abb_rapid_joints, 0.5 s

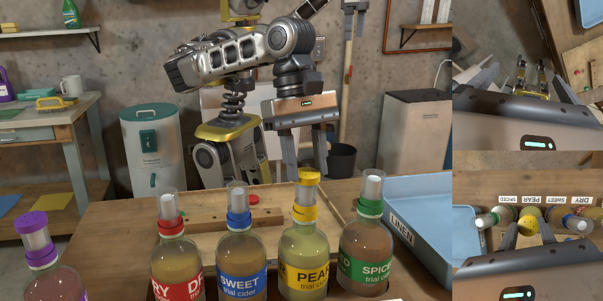R joints 88 63 -68 56 -110 90 27, 526 -575 280, 24 -17 -95, -59 -81 -1, 41. L joints 136 33 -105 98 -51 97 -118, 383 128 427, 0 0 -100, 0 -100 0, 110. Torso joints 471. Base. Camera 717 -1050 529, -55 74 -38, 82 57 -5
T_ROB_R: MoveAbsJ [87.8,62.7,-68.4,56.0,-109.8,90.1,26.7], vmax, fine, tool0;
T_ROB_R: g_MoveTo 41.3;
T_ROB_L: MoveAbsJ [136.0,33.5,-104.8,97.6,-51.2,97.2,-118.4], vmax, fine, tool0;
T_ROB_L: g_MoveTo 110.0;
Set_torso [470.8];
Set_base [0.0,0.0,0.0];

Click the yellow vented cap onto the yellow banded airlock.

T_ROB_R: MoveAbsJ [84.3,61.3,-69.0,52.6,-108.6,87.2,25.6], vmax, fine, tool0;
T_ROB_R: g_MoveTo 26.8;
T_ROB_L: MoveAbsJ [135.6,32.6,-104.9,96.5,-51.2,97.3,-118.6], vmax, fine, tool0;
Set_base [-0.2,0.0,0.0];
